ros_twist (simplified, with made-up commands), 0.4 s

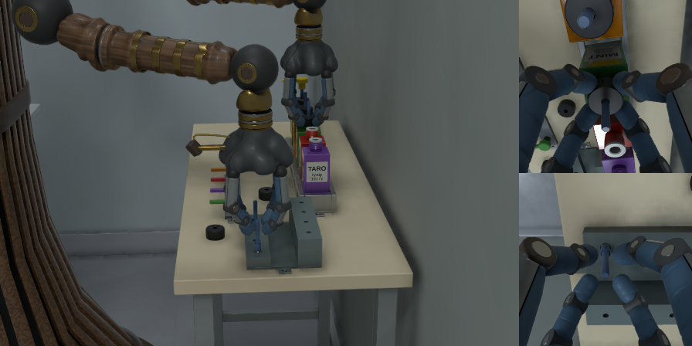R 501 -396 83, 0 0 -100, 71 70 0, 30, tips 0 -24 179, 25 0 179, 0 25 179, -25 0 179. L 638 43 153, 0 0 -100, 80 60 0, 30, tips 0 24 178, 24 -2 178, -2 -25 178, -25 2 178. Base. Camera 458 -1734 656, 3 94 -34, 100 -4 -1

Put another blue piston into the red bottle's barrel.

right_twist: {linear: {x: 0.001, y: 0.001, z: 0.000}, angular: {x: 0.00, y: 0.00, z: 0.00}}
right_gripper: {position: 0.014}
right_thumb: {thumb_x: 0.000, thumb_y: 0.020, thumb_z: 0.000}
right_index: {index_x: -0.016, index_y: 0.000, index_z: 0.000}
right_middle: {middle_x: 0.000, middle_y: -0.016, middle_z: 0.000}
right_ring: {ring_x: 0.016, ring_y: 0.000, ring_z: 0.000}
left_twist: {linear: {x: 0.001, y: 0.001, z: 0.003}, angular: {x: 0.00, y: 0.00, z: 0.00}}
left_gripper: {position: 0.032}
left_thumb: {thumb_x: 0.004, thumb_y: 0.048, thumb_z: 0.024}
left_index: {index_x: 0.065, index_y: -0.029, index_z: 0.034}
left_middle: {middle_x: -0.027, middle_y: -0.061, middle_z: 0.034}
left_ring: {ring_x: -0.067, ring_y: 0.025, ring_z: 0.039}
cmd_vel: {linear: {x: 0.000, y: 0.000}, angular: {z: 0.000}}
